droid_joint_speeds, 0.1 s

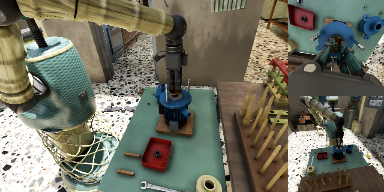R joints 138 9 49 93 -40 -68 51, 715 79 234, 0 0 -100, -8 100 0, 18. Torso joints 447. Camera 891 -493 597, -42 71 -57, 89 43 -13

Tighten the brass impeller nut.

[-0.29, 0.25, 0.43, 0.04, -0.46, -0.17, -1.72, 0.84, 0.001]
